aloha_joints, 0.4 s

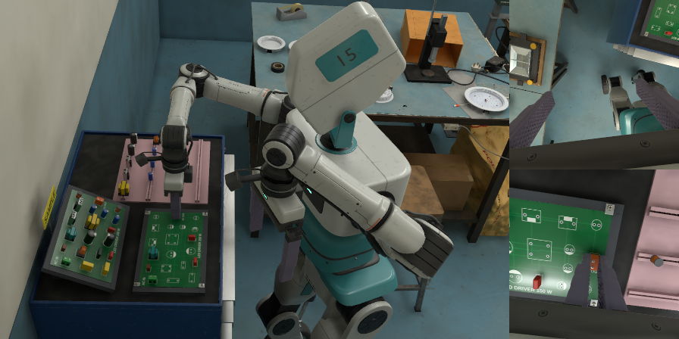R joints 96 46 -88 112 -84 94 88, 418 -185 28, 0 0 -100, -38 -93 0, 12. L joints 151 44 -110 88 -47 115 -133, 364 259 321, 0 0 -100, 0 -100 0, 128. Torso joints 378. Base. Camera 763 949 1202, -34 -68 -65, -91 40 7
[2.640, 0.764, -1.925, 1.542, -0.815, 2.003, -2.329, 1.00, 1.679, 0.802, -1.542, 1.948, -1.461, 1.643, 1.541, 0.09, 0.378, 0.000, 0.000, 0.000]

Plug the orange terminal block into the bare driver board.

[2.640, 0.764, -1.925, 1.541, -0.815, 2.004, -2.330, 1.00, 1.678, 0.802, -1.543, 1.950, -1.463, 1.641, 1.542, 0.19, 0.378, 0.000, 0.000, 0.000]
